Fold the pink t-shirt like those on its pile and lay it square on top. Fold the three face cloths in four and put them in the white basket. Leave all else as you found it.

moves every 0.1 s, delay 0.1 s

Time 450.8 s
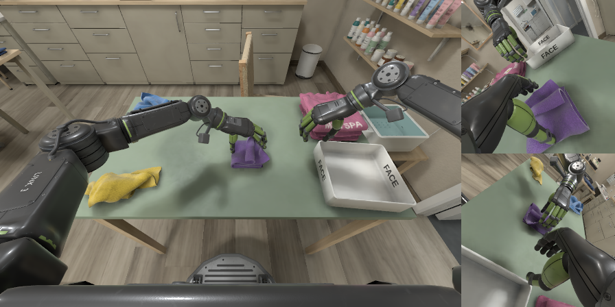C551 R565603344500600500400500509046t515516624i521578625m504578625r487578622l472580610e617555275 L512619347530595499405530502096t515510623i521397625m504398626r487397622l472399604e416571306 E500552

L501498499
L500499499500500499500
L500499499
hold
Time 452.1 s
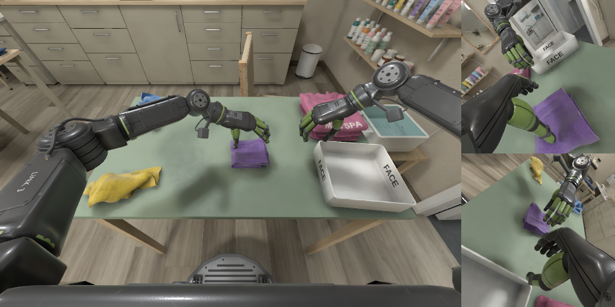C551 R565603344500600500400500509046t515516624i521578625m504578625r487578622l472580610e617555275 L514612348534594499406534502095t515508624i521399625m504398625r488398622l472399604e415570306 E500552

L517503500t500492502i500503501m500503501r500502500l500502501
L511506500t500501499i500500499m500502500e513501504
L505510500t500495501i500504500m500503500
L501512500t500503499i500499499m501500500
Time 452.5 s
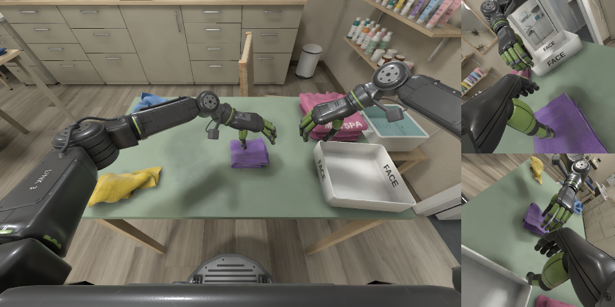C551 R565603344500600500400500509046t515516624i521578625m504578625r487578622l472580610e616555275 L520614348534594499406534502085t515502625i521402626m504401626r488401622l472403606e421571308 E500552

L500508499m500499500
Lm500499500
Lt500503499
hold
L498499499t500502499
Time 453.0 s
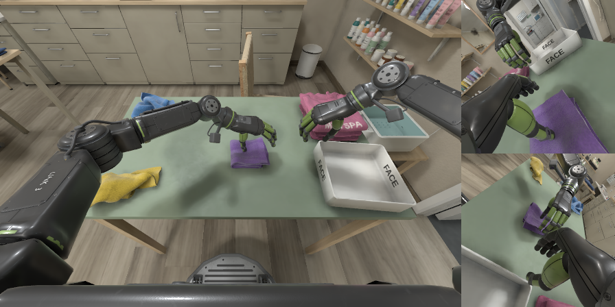C551 R565603344500600500400500509046t515516624i521578625m504578625r487578622l472580610e617555275 L521618348534594499406534502088t515504625i521402625m504402625r488401622l473404607e422573308 E500552

L494499499t500502500
L491499499
L489499499
L489499499500501500500
